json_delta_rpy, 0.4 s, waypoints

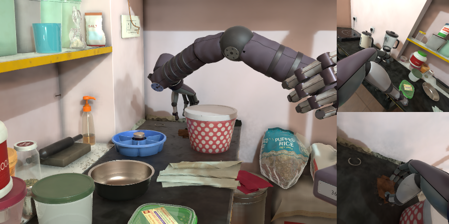R 183 -852 84, -5 -7 -100, -94 -34 7, 41, tips 15 19 139, 21 74 140, 4 77 140, -13 76 136, -28 78 121. L 565 49 365, 13 -83 -54, -99 -12 -4, 114, tips 15 24 137, 21 -109 141, 4 -109 141, -13 -110 136, -28 -111 118. Camera 995 347 439, -52 -82 -23, -85 53 0

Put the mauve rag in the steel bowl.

{"right": {"position": {"x": -38.1, "y": 1.9, "z": -47.7}, "rotation": {"roll": 0.5, "pitch": -1.6, "yaw": 0.3}, "grip": 0.43, "thumb": {"thumb_x": -0.4, "thumb_y": -9.7, "thumb_z": 0.3}, "index": {"index_x": 0.4, "index_y": -0.4, "index_z": 1.0}, "middle": {"middle_x": 0.0, "middle_y": -2.3, "middle_z": 0.6}, "ring": {"ring_x": 0.0, "ring_y": -0.2, "ring_z": 0.0}, "little": {"little_x": 0.0, "little_y": -0.2, "little_z": 0.0}}, "left": {"position": {"x": -0.1, "y": 0.2, "z": 0.1}, "rotation": {"roll": -0.1, "pitch": -0.1, "yaw": 0.0}}}
